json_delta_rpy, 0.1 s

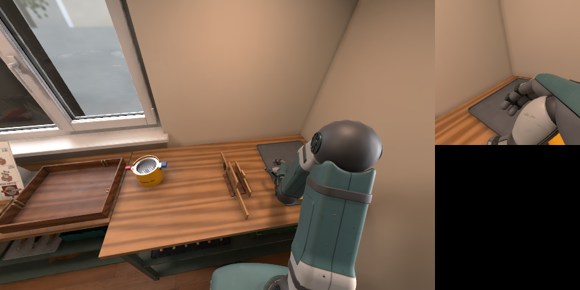R 584 -55 138, 70 41 -58, 57 -81 13, 44, tips 15 17 124, 24 76 125, 7 76 125. Base. Head 4 42. Camera 23 179 769, 74 5 -67, 7 -100 0

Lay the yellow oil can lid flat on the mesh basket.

{"arm": {"position": {"x": -7.1, "y": -26.0, "z": -8.8}, "rotation": {"roll": 1.1, "pitch": 1.0, "yaw": -3.2}}}
